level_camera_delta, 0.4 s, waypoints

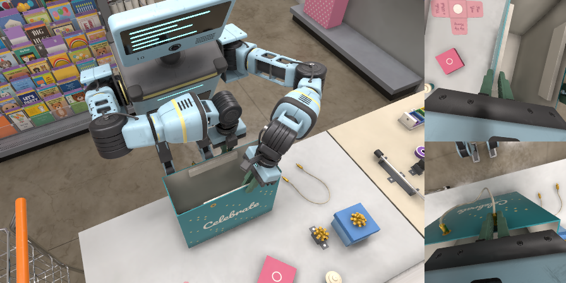R 7 783 560, 0 100 1, 91 0 41, 10. L 65 777 423, -36 92 -16, -41 0 91, 13. Base. Camera 1043, -4 79 61, 100 5 0

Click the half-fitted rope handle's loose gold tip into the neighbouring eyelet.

R497500506499500499490 L498500503500500500487
